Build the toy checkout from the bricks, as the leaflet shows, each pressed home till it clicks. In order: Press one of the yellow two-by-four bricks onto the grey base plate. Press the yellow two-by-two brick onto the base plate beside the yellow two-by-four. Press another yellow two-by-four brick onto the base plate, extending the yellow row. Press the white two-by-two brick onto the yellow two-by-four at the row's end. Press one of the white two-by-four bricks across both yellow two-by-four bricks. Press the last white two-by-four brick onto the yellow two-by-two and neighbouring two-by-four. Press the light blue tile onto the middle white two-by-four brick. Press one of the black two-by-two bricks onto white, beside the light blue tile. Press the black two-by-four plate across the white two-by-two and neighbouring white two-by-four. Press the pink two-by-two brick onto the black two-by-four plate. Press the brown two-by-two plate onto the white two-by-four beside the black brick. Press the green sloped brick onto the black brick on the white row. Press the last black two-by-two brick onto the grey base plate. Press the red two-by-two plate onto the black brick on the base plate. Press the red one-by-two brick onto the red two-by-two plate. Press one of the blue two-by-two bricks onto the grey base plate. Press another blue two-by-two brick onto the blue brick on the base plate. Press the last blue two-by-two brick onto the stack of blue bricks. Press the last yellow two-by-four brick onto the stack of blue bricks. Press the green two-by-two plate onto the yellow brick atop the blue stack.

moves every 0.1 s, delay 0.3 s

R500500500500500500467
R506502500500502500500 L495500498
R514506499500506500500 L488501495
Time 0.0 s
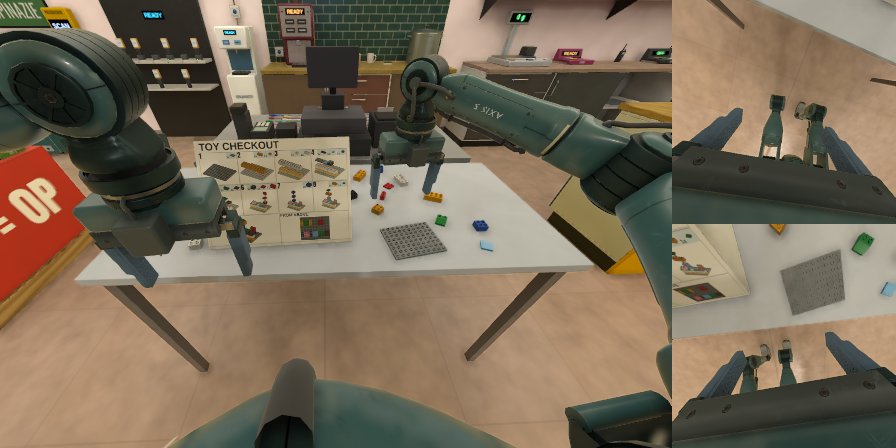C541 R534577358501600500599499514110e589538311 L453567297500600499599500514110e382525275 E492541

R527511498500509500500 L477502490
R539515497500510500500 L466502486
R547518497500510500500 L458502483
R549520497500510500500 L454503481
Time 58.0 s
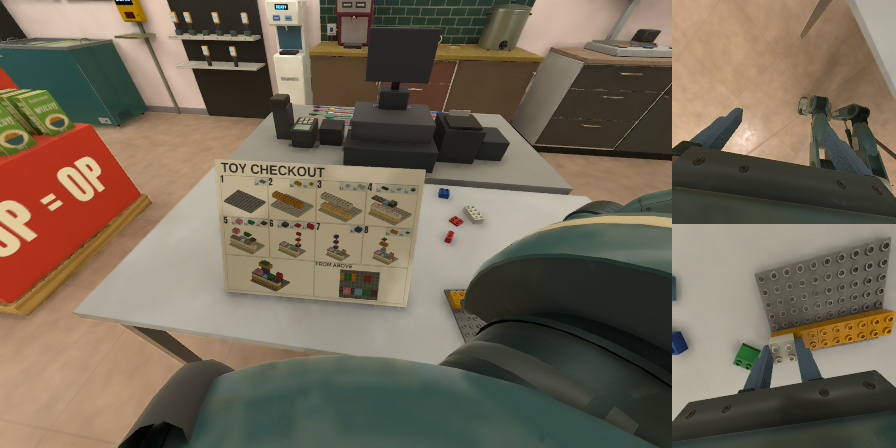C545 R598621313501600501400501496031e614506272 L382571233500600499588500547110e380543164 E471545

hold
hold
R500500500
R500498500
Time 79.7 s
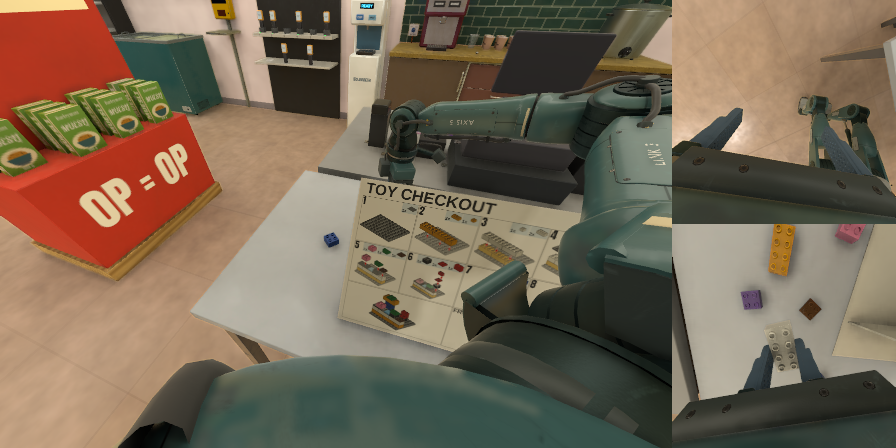C545 R536606373500600499505499400031e589533324 L382570233500600499588500547110e380543164 E471545

B497498490
B493495474
B488491457
B484488443
B482486435
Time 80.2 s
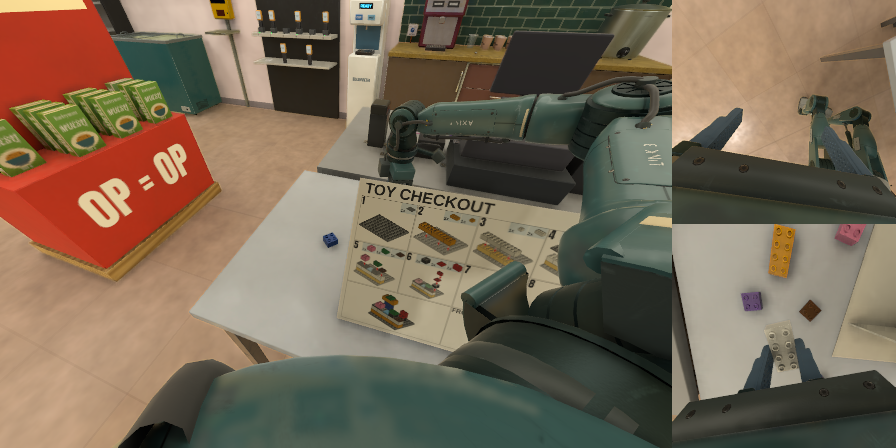C545 R536606373501600499505499400031e589533324 L382571233500600499588500547110e380543164 E471545

B481487434
B483488440
B486490451
B491493466
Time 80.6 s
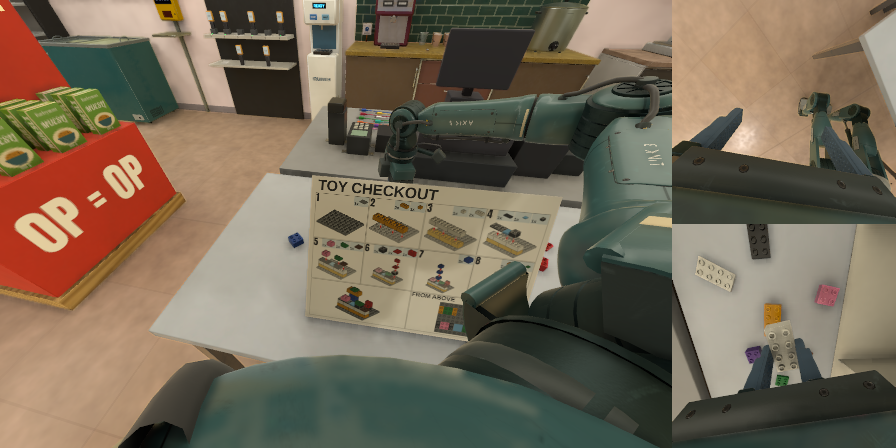C545 R536606373500600499505499400031e589533324 L382570233500600499588500547110e380543164 E471545

B496497483
B498497488
B496493478
B492488460
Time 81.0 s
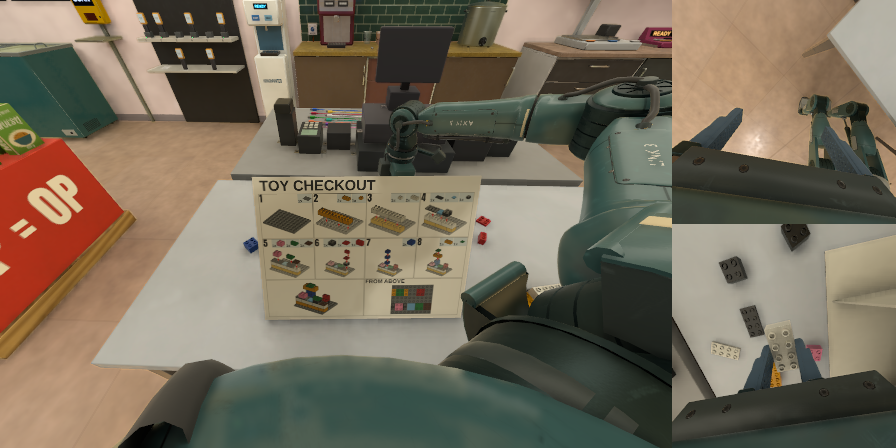C545 R536606373500600499505499400031e589533324 L382570233500600499588501547110e379543164 E471545

B489484444
B487482435
B486481434
R500500499 B487483439
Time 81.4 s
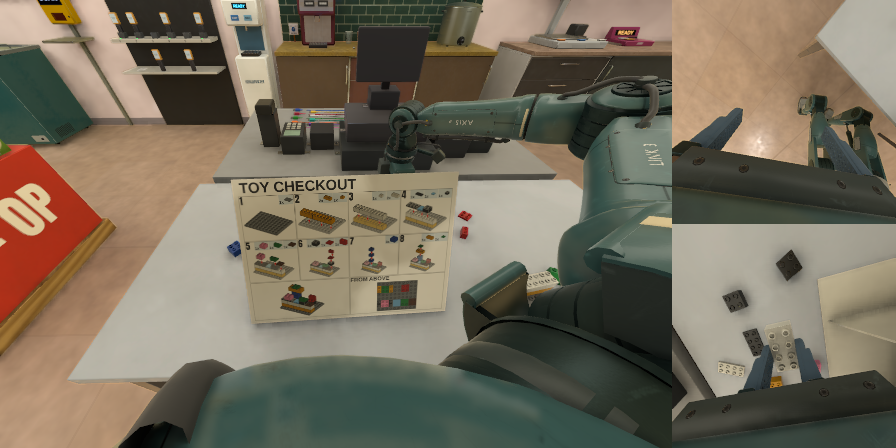C545 R536606373501600499505499400031e590533324 L382571233500600499588500547110e380543164 E471545

B489486449
B493490464
B497495482
hold
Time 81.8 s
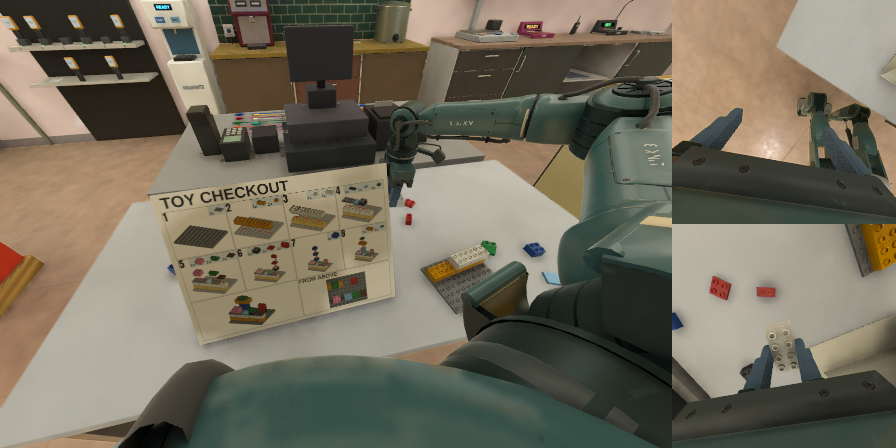C545 R536606373500600499505499400031e589533324 L382570233500600499588500547110e379543164 E471545

hold
hold
hold
hold
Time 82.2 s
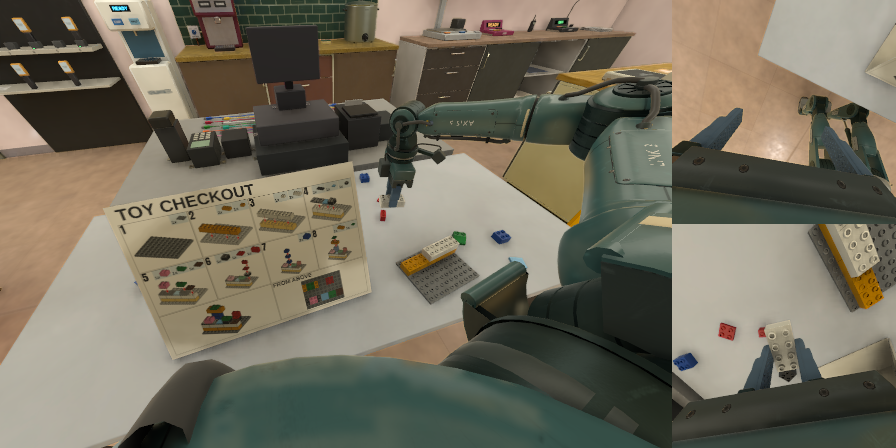C545 R536606373500600499505499400031e589533324 L382570233500600499588501547110e380543164 E471545

hold
R501501493500496500500
R503503484500492500500
R506504471500491500500
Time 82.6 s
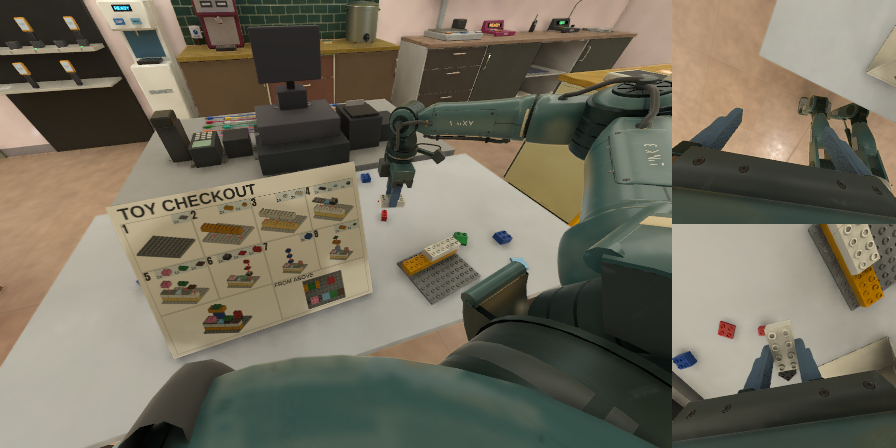C545 R536606373501600499505499400031e589533324 L382570233500600499588500547110e380543164 E471545

R508506461500491500500
R510507454500490500500
R511508452499490500500
R510509453499491500500
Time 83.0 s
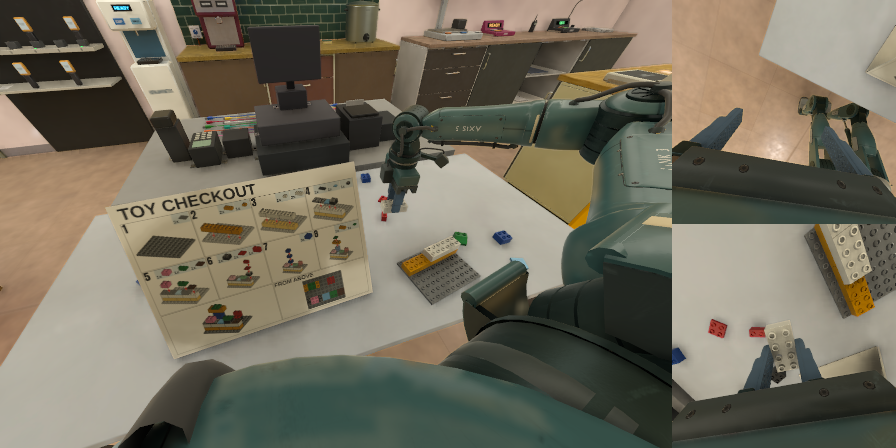C545 R537607367500600500513500401031e594534321 L382570233500600499588500547110e380543164 E471545

R510511455499491499500
R510512461500490499500
R509512467500490500500
R508514477499491500500
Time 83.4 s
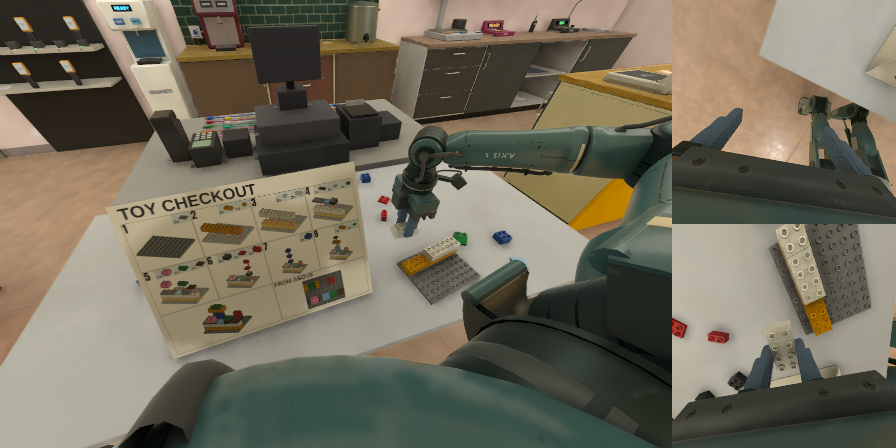C545 R541610347500600500527500404031e605539311 L382570233500600499588500547110e380543164 E471545

R508515486499492500500
R506513495500495500500
R504510499500498500500
R502505501
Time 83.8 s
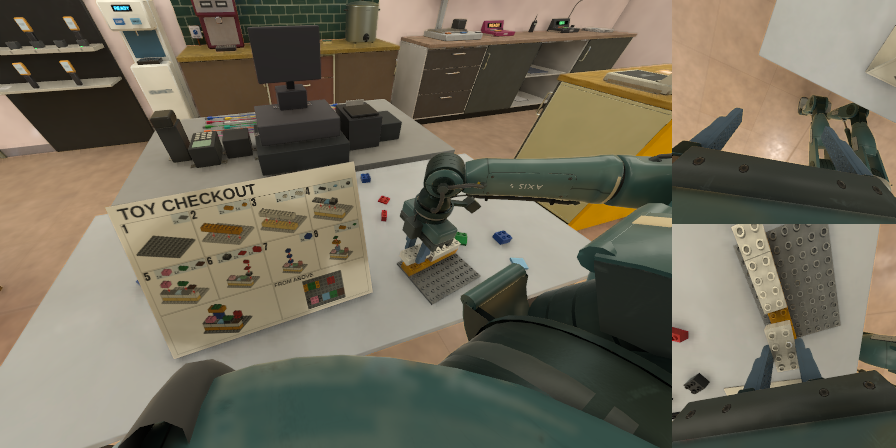C545 R545615333500600500540499408031e611543303 L382570233500600499588500547110e380543164 E471545

hold
R500500501
hold
hold
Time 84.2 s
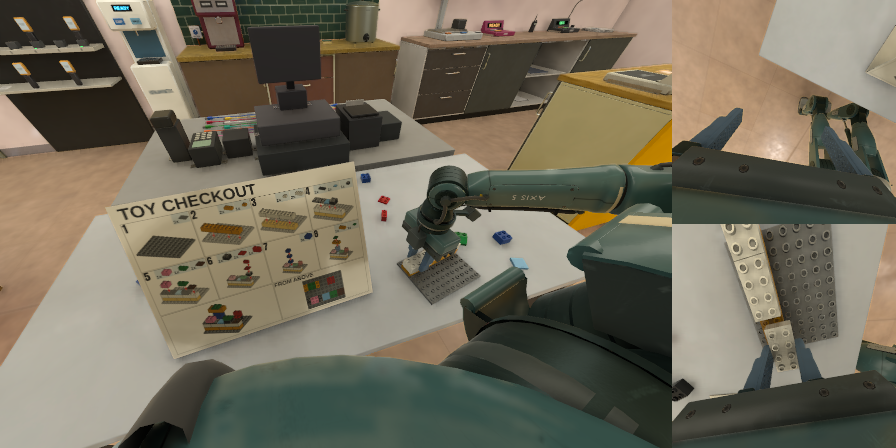C545 R547619331500600499544499410031e612544301 L382570233500600499588500547110e380543164 E471545

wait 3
R501500503500499500500
R501499506
R501499506500499500500
R501500504
R500500502
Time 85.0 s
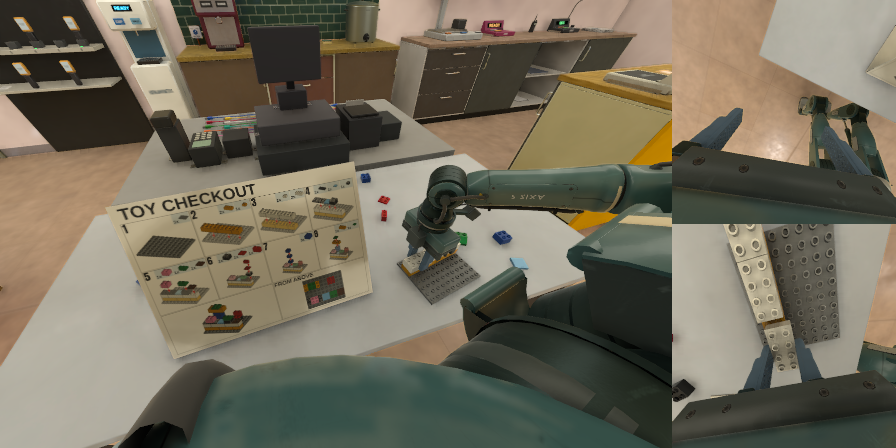C545 R547619333500600499545499411031e611544301 L382570233500600499588500547110e380543164 E471545

R500500501
hold
hold
hold
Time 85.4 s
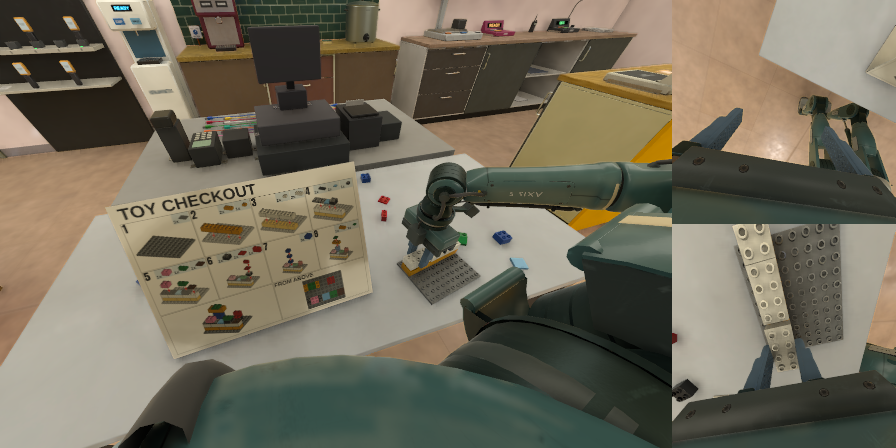C545 R547619334500600499546499411031e611544302 L382570233500600499588500547110e380543164 E471545

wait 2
R502503501
R504506502
R502510501
R500513500
R499517500
R499519499
